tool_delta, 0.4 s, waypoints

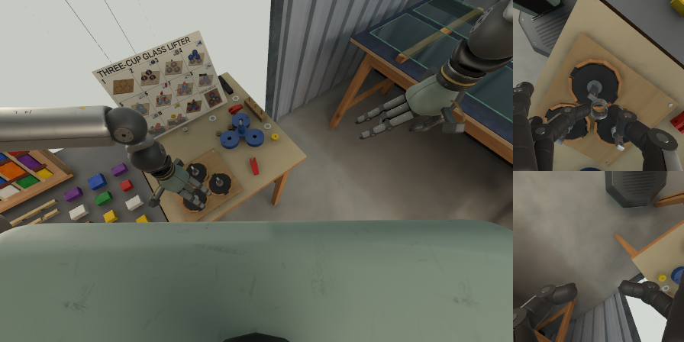R 356 395 299, 0 100 0, -100 0 -1, 45, tips 0 -32 129, 23 101 131, 0 31 130, -23 101 131. L -243 623 221, 4 100 -2, -91 4 41, 18, tips 0 19 144, 23 -82 144, 0 -16 146, -23 -77 145. Base. Camera 725, 0 91 43, 100 0 0

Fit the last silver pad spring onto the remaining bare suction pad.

R500500500500500500499t500500500i500503497m500500500r500503497 L504487511501500500485t500494498i500500500m500508498r500500500 B500500500
